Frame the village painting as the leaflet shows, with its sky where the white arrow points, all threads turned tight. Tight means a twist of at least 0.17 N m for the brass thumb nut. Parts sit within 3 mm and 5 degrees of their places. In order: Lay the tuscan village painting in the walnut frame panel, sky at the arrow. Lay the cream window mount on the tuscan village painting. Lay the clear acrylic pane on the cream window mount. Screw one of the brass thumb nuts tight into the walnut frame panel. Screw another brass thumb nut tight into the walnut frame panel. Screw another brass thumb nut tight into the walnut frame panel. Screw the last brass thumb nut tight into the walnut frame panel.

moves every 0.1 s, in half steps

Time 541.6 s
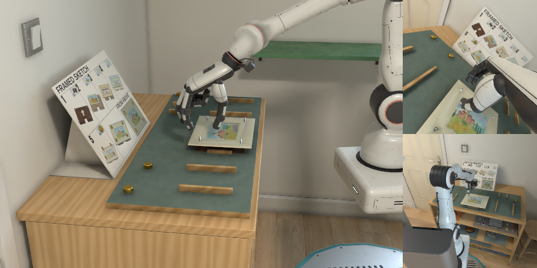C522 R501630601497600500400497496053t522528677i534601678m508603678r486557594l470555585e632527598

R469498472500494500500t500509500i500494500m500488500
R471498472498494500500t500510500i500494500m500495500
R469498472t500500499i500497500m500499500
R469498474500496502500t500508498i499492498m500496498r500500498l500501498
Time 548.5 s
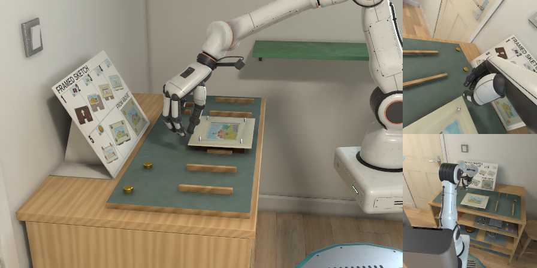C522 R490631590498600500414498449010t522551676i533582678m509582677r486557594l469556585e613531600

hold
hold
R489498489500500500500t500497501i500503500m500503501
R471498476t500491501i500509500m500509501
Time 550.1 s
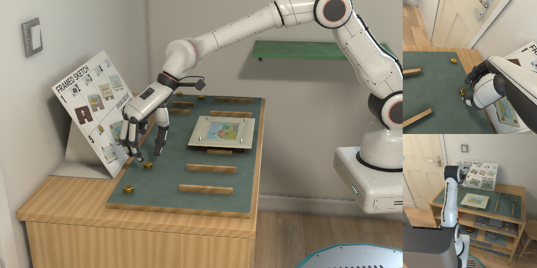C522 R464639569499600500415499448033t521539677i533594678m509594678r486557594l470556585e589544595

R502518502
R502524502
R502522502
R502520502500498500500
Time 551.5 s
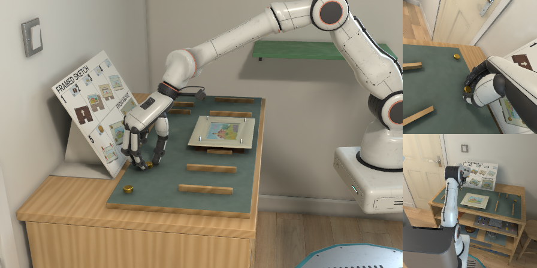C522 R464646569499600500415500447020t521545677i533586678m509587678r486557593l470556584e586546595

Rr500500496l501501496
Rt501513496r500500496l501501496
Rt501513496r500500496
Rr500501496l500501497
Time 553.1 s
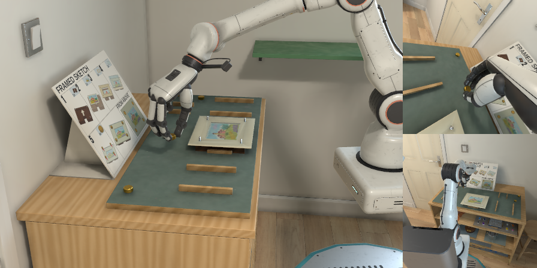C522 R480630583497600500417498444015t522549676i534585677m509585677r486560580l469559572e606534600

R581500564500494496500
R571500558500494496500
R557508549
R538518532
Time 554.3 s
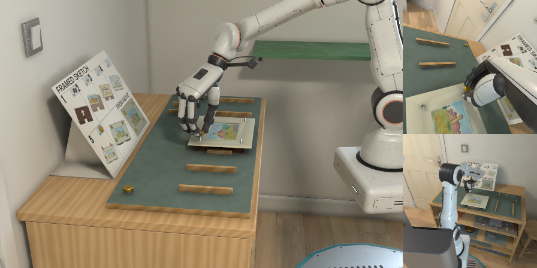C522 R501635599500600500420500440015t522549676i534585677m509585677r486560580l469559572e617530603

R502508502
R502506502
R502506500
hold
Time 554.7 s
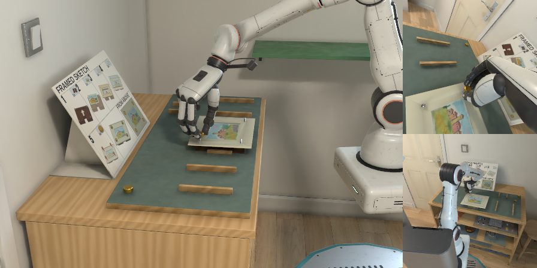C522 R500636600500600500420500440014t522549676i534585677m509585677r486560580l469559572e616530603

hold
hold
Rt501510497r500501499
Rt500508498i499495499m500496499
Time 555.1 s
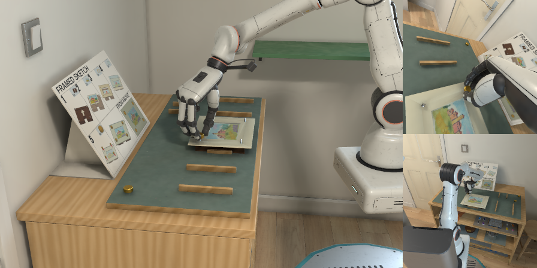C522 R500637600500600500420500440014t522549676i534585677m509585677r486560580l469559572e616531603

hold
hold
R502498498t501508498
hold
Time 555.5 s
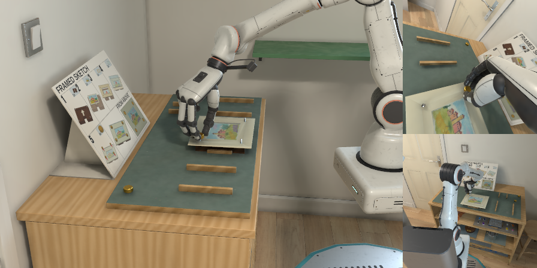C522 R500637599500600500420500440015t521549676i534585678m509585677r486561579l469559572e616531603

hold
R502504500
R502508500500502502500
R502506498500516502500t502510497
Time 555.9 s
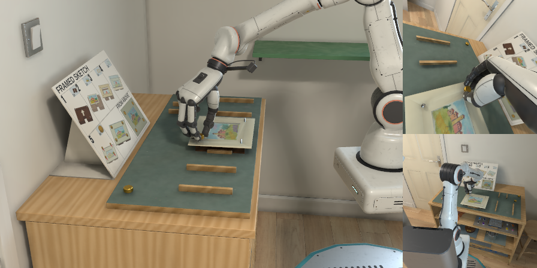C522 R500638600500600500420500440015t521548676i534584678m509585677r486561579l469559572e616531603

R504502498500532500500t502512497i499495499
R504500498500538500500t502514496i499495498m500495498
R502500498502534500500i498494498m500494497
R502500498502522500500
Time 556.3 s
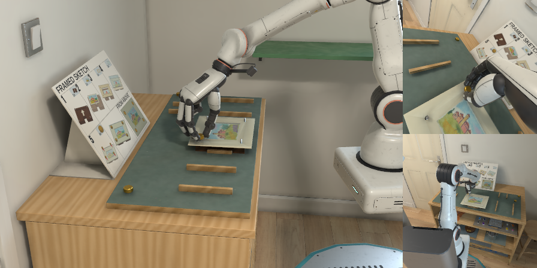C522 R501638599500600499409500459014t520549676i534584678m509585677r486561579l469559572e621529601

Rt503513496
hold
hold
R498500498t502507498i500497499m500497499
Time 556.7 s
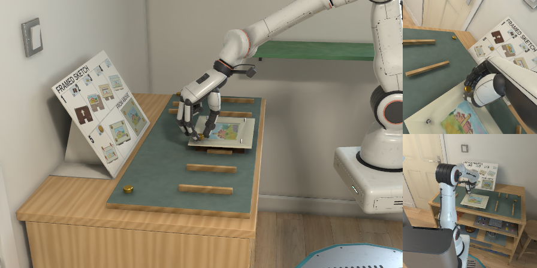C522 R501638599500600500406500465015t520549676i533584677m509585677r486561579l469559572e622529600

R494500496t499500500i500499500m500499500
R490500495t500499500i500501500m500501500
R488500495i500503500m500503500
R488500497t501501499i500504500m500504500
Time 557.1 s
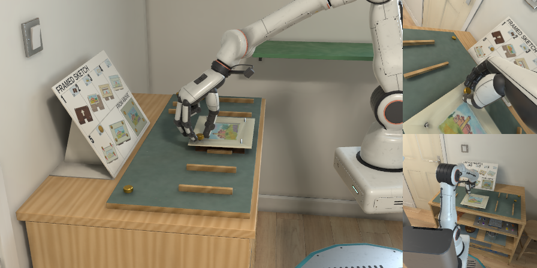C522 R499638599500600500406500465022t519542677i533584677m509586677r486561579l469559572e620529600

R486498497t501502499i500504500m500504500
R489498479t502500499i500506501m500505501r500498505l501498504
R490498463i500505501l500498504
R478498463500500502500t503505499i500504501m500503501r500498510l501497508
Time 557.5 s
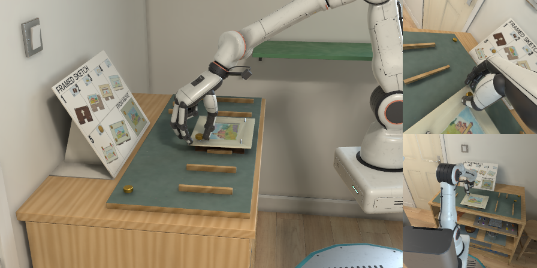C522 R497638595500600500406500465036t520534677i533591678m509591678r486559583l469558575e619529600

R465496480t503508498i500502500r500498507l500499505
R462496506t501508498r500500505
R466498528t499507498r500500503l501500502
R480498545t497502500r500500503l501500502
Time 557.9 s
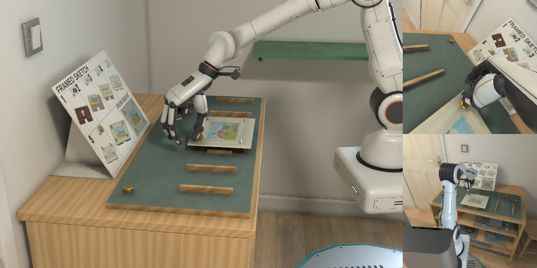C522 R489638595500600500406500465025t527546675i533593678m509593678r486558591l469556581e613531600

R497498550t494498501l501500502
R520498541t494494502r500499502l500500503
R535500522t495491502
R538500496t498491502
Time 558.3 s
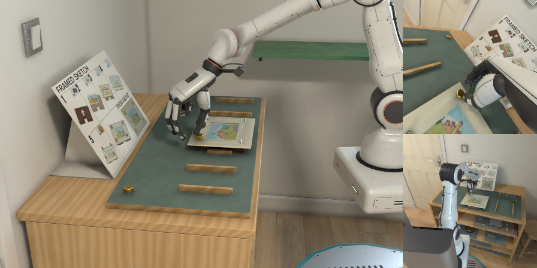C522 R492638602500600500406500465027t519545676i533593678m509593678r486557593l469556584e615531602

R535500474t500493501l501499501
R522498457t503495501
R505498452t506499501
R482498461t507504500
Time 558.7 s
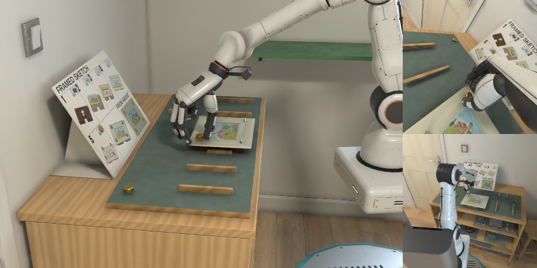C522 R497638595499600500406500465040t517531678i533593678m509593678r486557594l470555585e619529600

R467498480t506507499
R462498506t503510499
R464498528t500510498
R478496543t497508499
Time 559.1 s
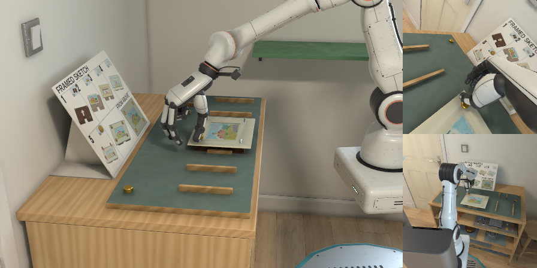C522 R489638595500600500406500465028t529543676i533593678m509593678r486557594l470555585e613531600

R495496552t492503499
R520498541t491497500
R535500524t492493501
R540500496t496490502
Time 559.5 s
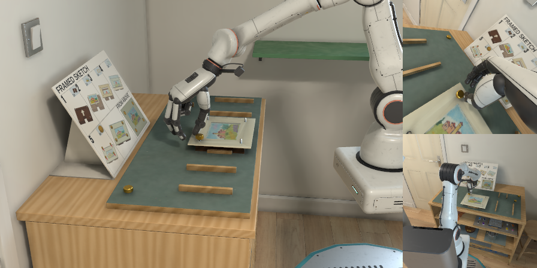C522 R493637602499600500406499465025t518546675i533593678m509593678r486557594l470555585e615531602

R535500474t500491502
R522500457t503492502
R505500452t508495502
R484500459t511502501
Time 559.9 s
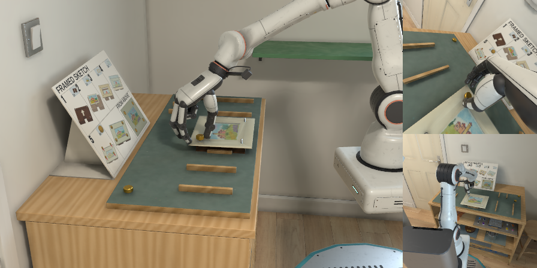C522 R497638594500600500406500465043t517528678i533593678m509593678r486557594l470555585e619529600

R467498478t510509500
R462498504t505513499
R462498528t501513498
R478498545t497509498
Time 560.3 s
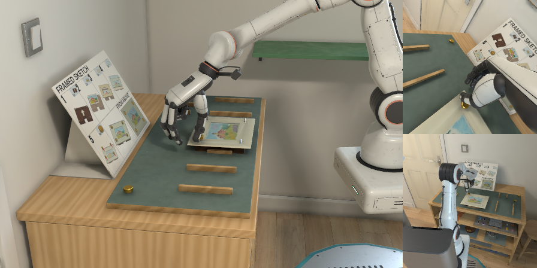C522 R490638594501600500406501465030t530541677i533593678m509593678r486557594l470555585e613531600

R495498552t493504499
R520498539t492498500
R535500524t493493501
R540498498t495490502
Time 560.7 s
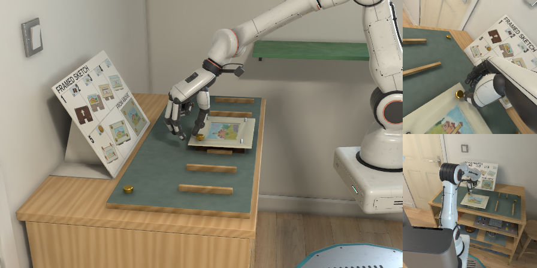C522 R493638602499600500406499465023t519548675i533593678m509593678r486557594l470555585e615531602

R535500474t498488502
R522500457t502490502
R507500450t507494501
R484498459t510502501
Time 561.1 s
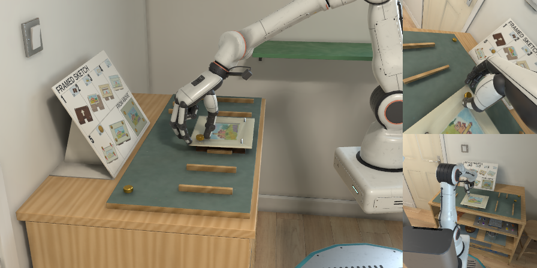C522 R497638594500600500406500465042t517529678i533593678m509593678r486557594l470555585e619529600

R465498478t509508500
R460498504t505511499
R464498528t501512498
R478498545t497510498
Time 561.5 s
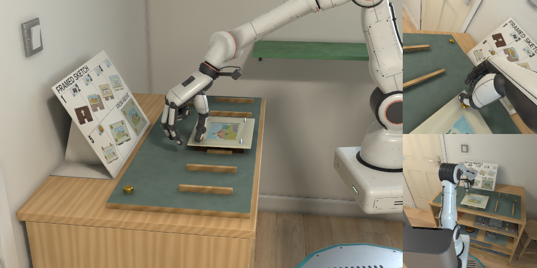C522 R490638595501600500406501466031t533540677i533593678m509593678r486557594l470555585e613531600

R493496552t492507499
R516496543t489499500
R535500524t490493501
R540500498t493491502
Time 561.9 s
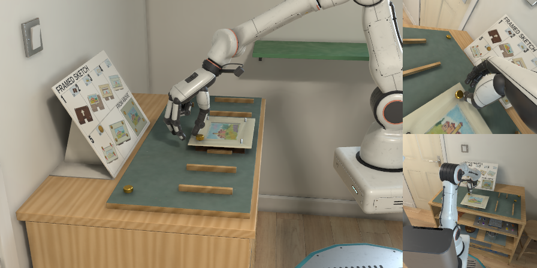C522 R493638602499600500406499465024t519547675i533593678m509593678r486557594l470555585e614531602

R537500476t497489502
R522500457t501491502
R505500450t506494502
R482500457t511501501
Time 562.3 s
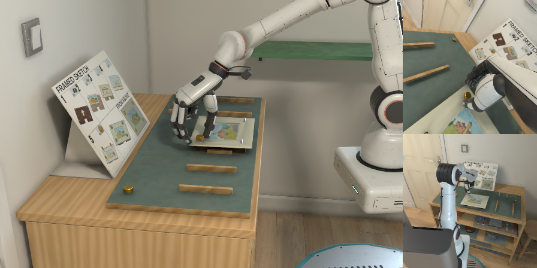C522 R497638595500600500406500465042t512529677i533593678m509593678r486557594l470555585e619529600

R467498472t511508500
R473498485t511517498
Rt507521497
Rt502514497
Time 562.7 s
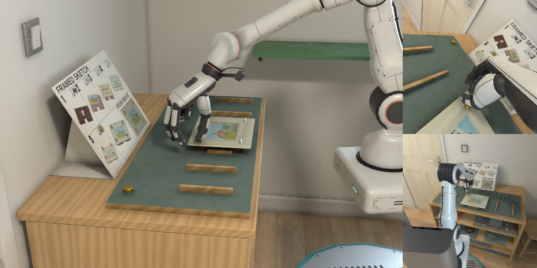C522 R492638591500600500406500465032t525539676i533593678m509593678r486557594l470555585e615531599

Rt498503500
Rt496497501
hold
hold
R500498502
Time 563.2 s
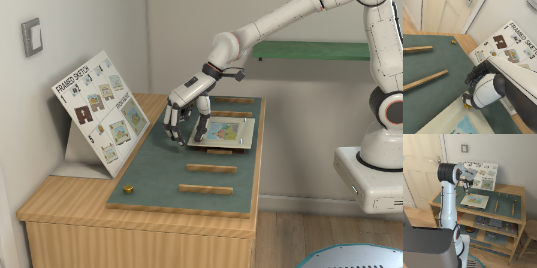C522 R492638591500600500406500465031t522541677i533593678m509593678r486557594l470555585e615530599

hold
Rt499499500
R502498502
Rt498499500
R493498510
R479498525
R476498541t496499500
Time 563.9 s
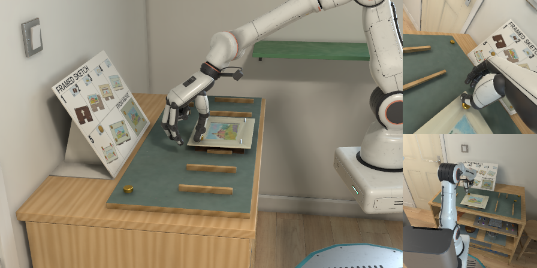C522 R491638592500600500406500465032t526540677i533593678m509593678r486557594l470555585e613531600

R487498555t490500500
R507500550t489497500
R530500534t492493501
R542498508t500499500
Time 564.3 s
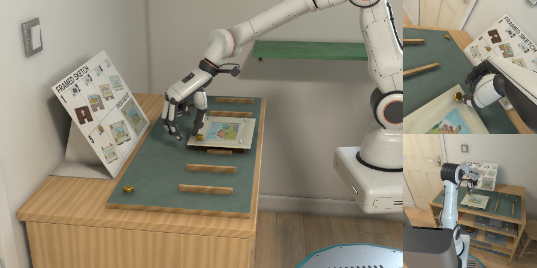C522 R491638602500600500406500465032t518539677i533593678m509593678r486557594l470555585e613531602

R541498482t503501500
R528500463t504501500
R513500451
R492500454t506504500
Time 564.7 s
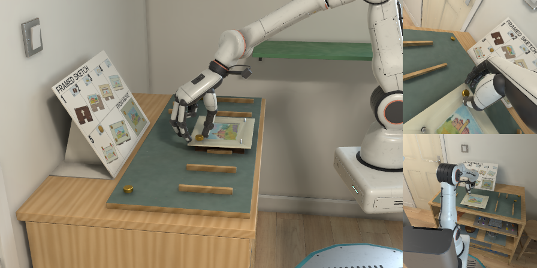C522 R497638598499600500406499465037t516535677i533593678m509593678r486557594l470555585e619529600

R474498465t508509499
R460498490t504512498
R457498518t501510498
R470498538t498505499
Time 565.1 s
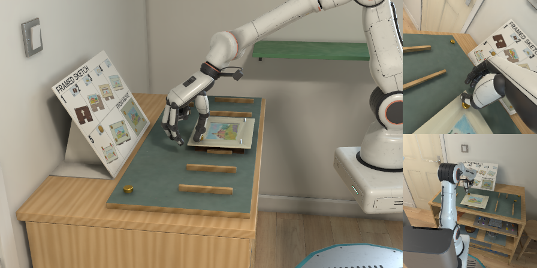C522 R490638593500600500406500465028t527543676i533593678m509593678r486557594l470555585e613531600

R489498551t495502500
R510500545t496498500
R528498530t497495501
R540496506t499495501
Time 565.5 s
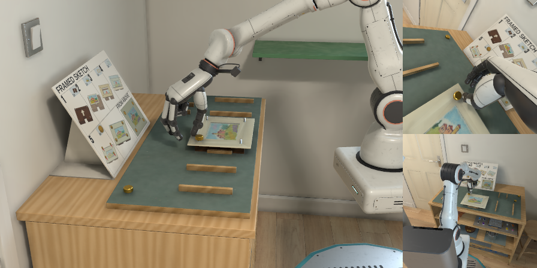C522 R491638602500600500406500465028t522543676i533593678m509593678r486557594l470555585e613531602

R541498482
R535502476
R531506484t503499500
R522504493
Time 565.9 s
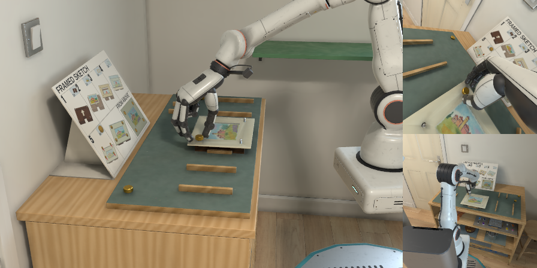C522 R498638599499600500406499465032t520540677i533593678m509593678r486557594l470555585e620529601

Rt502500500
R504502500
hold
hold
R504502502t501504500i500495500m500495500
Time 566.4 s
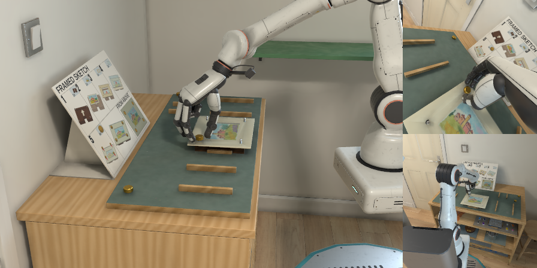C522 R500638599499600500406500465031t521541676i533593678m509593678r486557594l470555585e621529600

R506500502t500504500
Ri500495500m500495500
Rt500503500i500495500m500495500
Rt500503500i500495500m500499500
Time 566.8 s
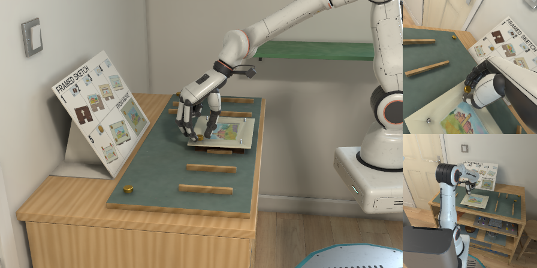C522 R500638599500600500406500465023t521544676i533588678m509588678r486557594l470555585e621529600

R502502500500502500500t500504500i500495500
R502502500500516500500t500504500i500500499
R504502500500530500500t500504500
R504502502500534500500t501505499i499495499m500496499l500500499
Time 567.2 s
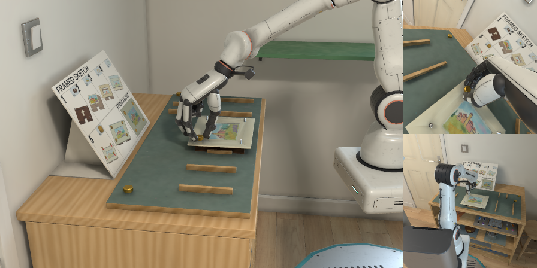C522 R500638599500600500403500476018t520548677i534586678m509588678r486557594l470555585e623528600

R502502500502534500500t503515495i498488497m500490496r500501497l500501497
R500502498502534500500t504525491i497482495m499485494r500500496l501500496
R502502500502532500500t504527489i497482493m499485493r500500496l501501496
R502500500500532500500t505528489i497483494m499485493r500500496l501501496
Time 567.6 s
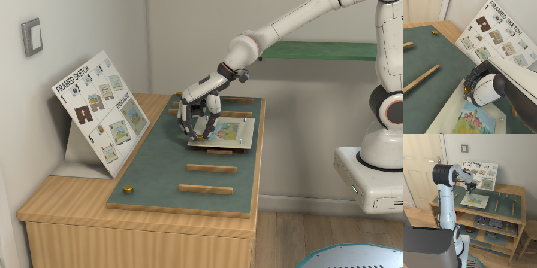C522 R500638599500600500400500498013t520550676i534583678m509585678r486557590l470556582e626528598

R502500502502532500500r500500496l501501496
R502500502502532500500t508527490i496485495r500501496
R502500500502536500500r500501496l500501497
R502500500502538500500r499501496l500501497
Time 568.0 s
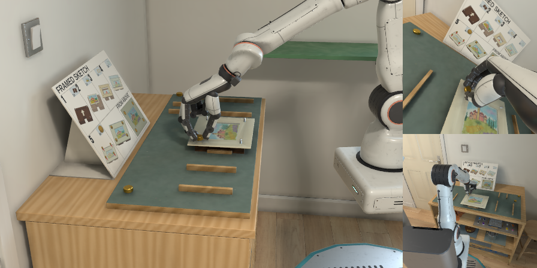C522 R500638599499600500403499526011t516551675i535582678m508586678r487557585l470557577e626528597

R502500502502538500500
R502500502500538498500t513527490m500484493r499501497l500501497
R502500502500538498500
R502500500502540498500
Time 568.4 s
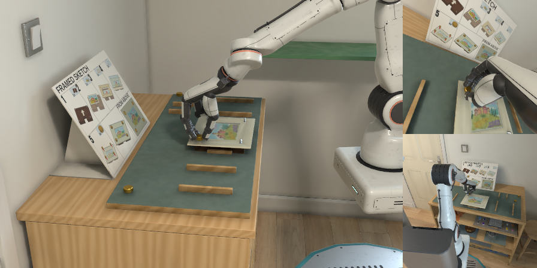C522 R500638599499600500413499549011t516551675i535581678m509586678r486558582l469558574e624528595

R502500500502540500500t513527490i496485494r500502498l500501499
R502500500500540500500
R502500500500538498500
R502502500500538498500
